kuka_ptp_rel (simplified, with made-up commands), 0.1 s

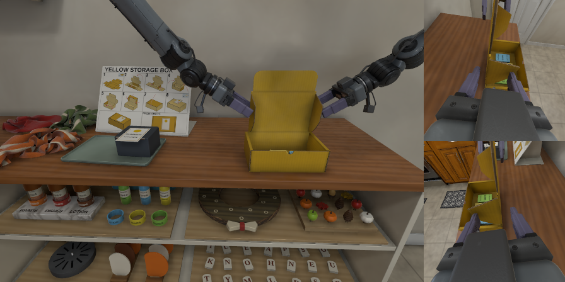R joints 56 55 -117 104 -6 19 28, 291 -107 168, -4 84 -53, 99 9 6, 70. L joints 55 59 -118 105 -5 21 28, 285 132 166, -3 -84 -54, -100 6 -4, 63. Torso joints 697. Base. Camera -456 219 383, 91 4 -41, 4 -100 -1

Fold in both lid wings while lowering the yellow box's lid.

R: PTP_REL {A1 -0.74, A2 0.52, A3 0.08, A4 0.37, A5 1.21, A6 -0.74, A7 -0.38}
R: GRIP(29.9)
L: PTP_REL {A1 -1.11, A2 0.10, A3 0.22, A4 0.61, A5 1.60, A6 -1.48, A7 -0.25}
L: GRIP(45.6)
